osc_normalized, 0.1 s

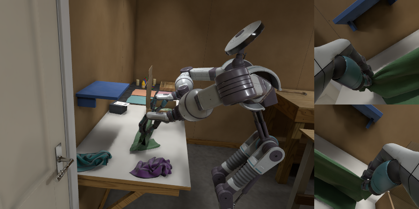R 625 -106 966, 44 1 -90, 90 -1 44, 0, tips 21 47 154, 31 64 155, 7 62 154. L 647 251 963, 45 1 -89, -89 -1 -45, 0, tips 20 -47 154, 33 -62 154, 6 -65 155. Base. Camera 532 1383 1509, 5 -95 -32, -99 -7 7

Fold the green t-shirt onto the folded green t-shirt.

[-0.022, 0.002, -0.039, -0.001, -0.039, 0.000, 1.00, 0.000, 0.000, 0.000, 0.000, 0.000, 0.000, 0.000, 0.000, 0.000, -0.027, -0.003, -0.031, 0.001, -0.041, 0.000, 1.00, 0.000, 0.000, 0.000, 0.000, 0.000, 0.000, 0.000, 0.000, 0.000, 0.000, 0.000, 0.000]
